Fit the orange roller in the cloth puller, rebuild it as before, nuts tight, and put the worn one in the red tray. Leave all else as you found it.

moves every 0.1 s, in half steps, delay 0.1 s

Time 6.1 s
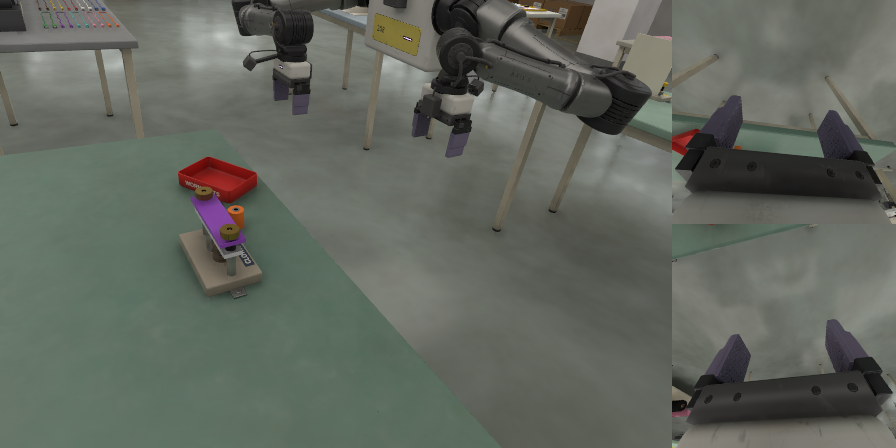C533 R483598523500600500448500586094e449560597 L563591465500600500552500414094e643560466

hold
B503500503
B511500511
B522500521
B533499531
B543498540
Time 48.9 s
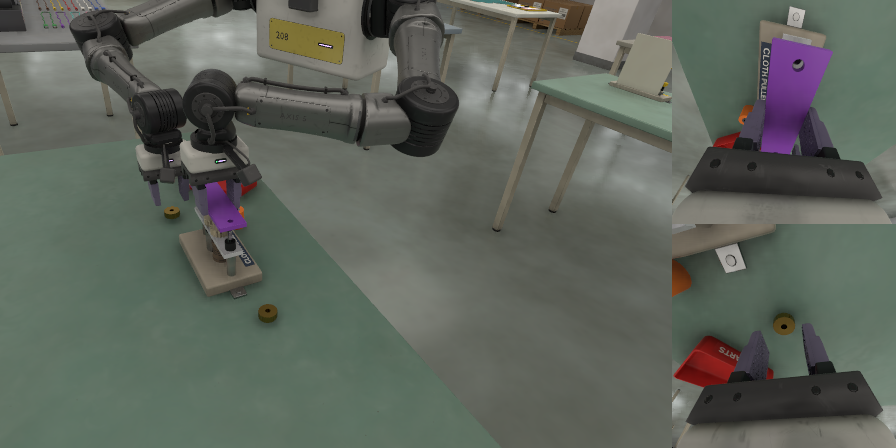C533 R431620447500600500414500449044e381563510 L463603413500600500414500449043e544562427

R551428447 L559498485
R561444437e560466443 L570508481
R563460433500498500500e572474440 L572514479
R563474433e577480445 L572522481
R563486435e583488450 L572530481
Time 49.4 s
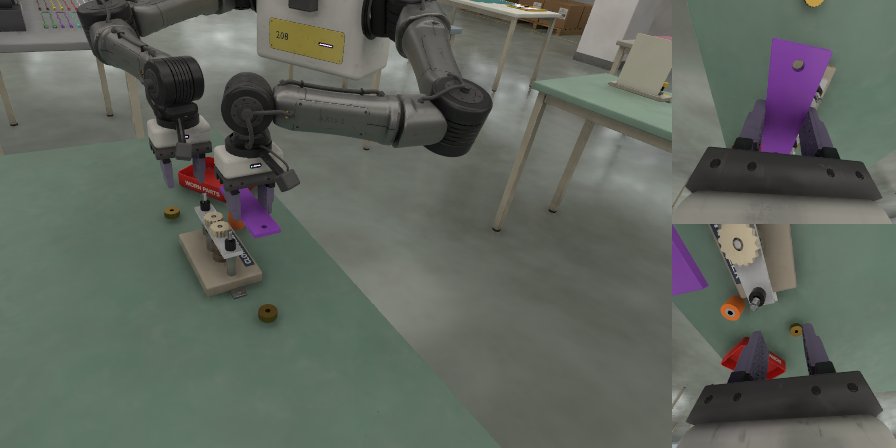C533 R446604431500600500414500448044e398555495 L480605408500600500414500449043e561562428

R561498437e586492457 L574540479
R555508444 L572546479
R539520458 L570562481
R522526473 L561574483
R510518489 L544582489
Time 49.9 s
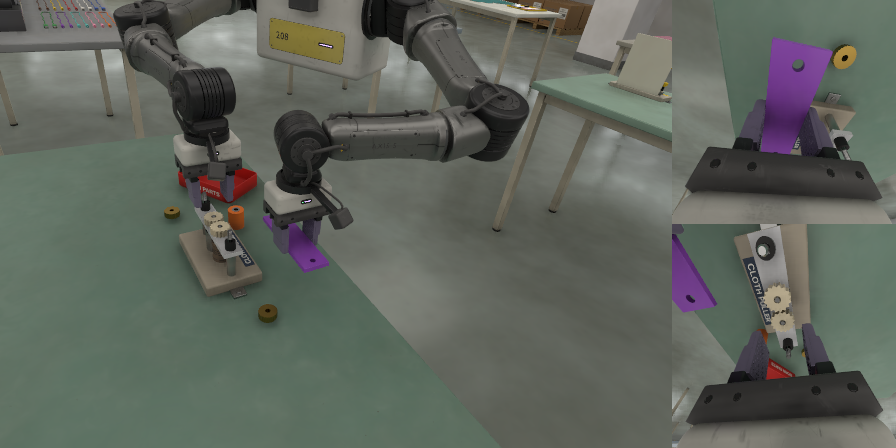C533 R459606417500600500414500448044e418555486 L500618403500600500414500449043e576566433

L527582494e510522512
L510562498
L502536498
L500520498
L500512500
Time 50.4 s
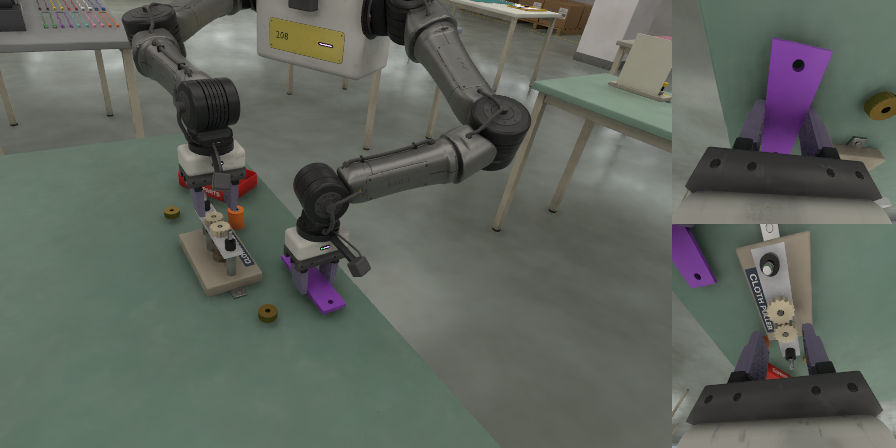C533 R460607416500600500414500448044e419556486 L505635401500600500414500449043e577571435

hold
hold
R498514500 L500500500500500500516
R498528500
R500538500
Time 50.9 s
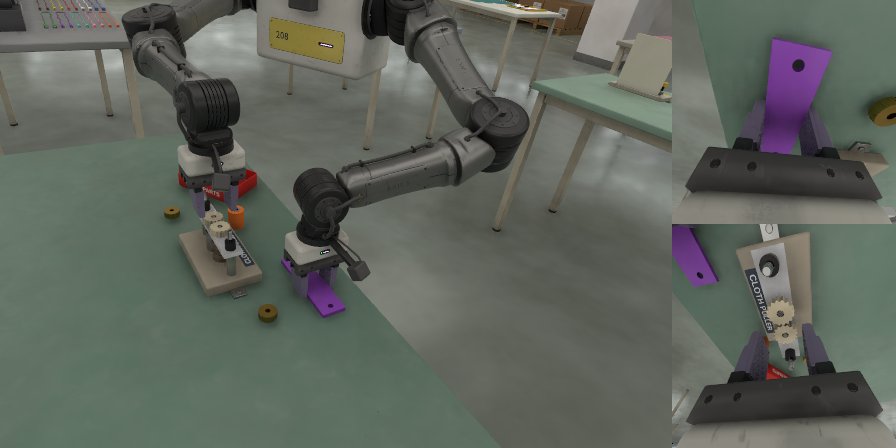C533 R460610416500600500414500448044e419557486 L505636401500600500414500449043e577571435

R502542500
R500536500
R500522500500500500460
R500510500500500500460 L500496500
R500502500500500500460 L500488500
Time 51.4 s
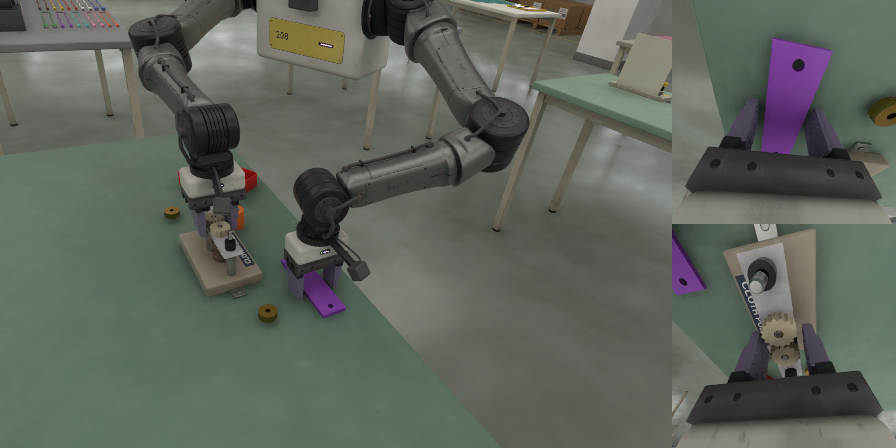C533 R460618416500600500414500448044e421561487 L505635401500600500414500449059e577571435

R500500500 L500474500
R500500500500500500463 L500466500
L500472500
L500482500
hold
